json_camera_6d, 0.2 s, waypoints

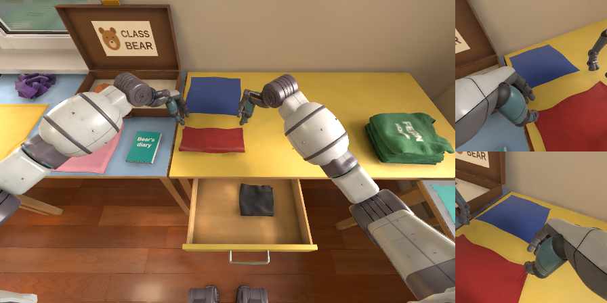R 62 -145 817, -33 61 72, -7 -77 63, 26, tips 21 35 153, 30 81 155, 6 82 154. L -191 -145 815, 32 62 72, -11 77 -62, 26, tips 22 -35 153, 30 -81 155, 6 -81 155. Base. Head 0 58. Camera 1410, 0 -53 -85
{"right": {"position": [0.062, -0.145, 0.817], "rotation": [-0.940, -0.163, -0.299, -0.066, -0.773, 0.630], "gripper": 0.026, "thumb": [0.021, 0.035, 0.153], "index": [0.030, 0.081, 0.155], "middle": [0.006, 0.082, 0.154]}, "left": {"position": [-0.191, -0.145, 0.815], "rotation": [0.942, -0.116, -0.315, -0.114, 0.773, -0.624], "gripper": 0.026, "thumb": [0.022, -0.035, 0.153], "index": [0.030, -0.081, 0.155], "middle": [0.006, -0.081, 0.155]}, "base": [0.000, 0.000, 0.000], "head": [0.002, 1.012]}

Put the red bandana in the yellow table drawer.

{"right": {"position": [0.067, -0.157, 0.800], "rotation": [-0.949, -0.093, -0.301, -0.114, -0.789, 0.603], "gripper": 0.027, "thumb": [0.022, 0.035, 0.154], "index": [0.030, 0.081, 0.155], "middle": [0.006, 0.082, 0.154]}, "left": {"position": [-0.186, -0.156, 0.797], "rotation": [0.936, 0.043, -0.349, -0.253, 0.771, -0.584], "gripper": 0.026, "thumb": [0.022, -0.035, 0.153], "index": [0.030, -0.082, 0.154], "middle": [0.006, -0.081, 0.155]}, "base": [0.000, 0.000, 0.000], "head": [0.002, 1.012]}
